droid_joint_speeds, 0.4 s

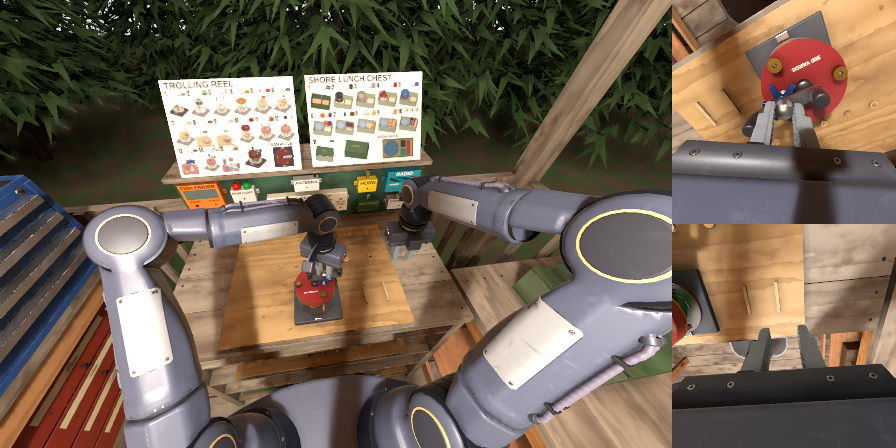R joints -11 13 -9 104 -20 65 11, 415 -249 214, 0 0 -100, 0 -100 0, 31. L joints -3 51 53 94 -53 79 -138, 416 -28 176, 0 0 -100, 51 86 0, 20. Torso joints 566. Base. Camera 54 -12 723, 71 -10 -70, -14 -99 0

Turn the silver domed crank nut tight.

[0.00, 0.00, 0.00, 0.00, 0.00, 0.00, 0.00, 0.72, -0.13, -0.12, -0.25, 0.00, 0.17, -0.13, 1.10, 0.68, 0.000, 0.000, 0.000, 0.000]
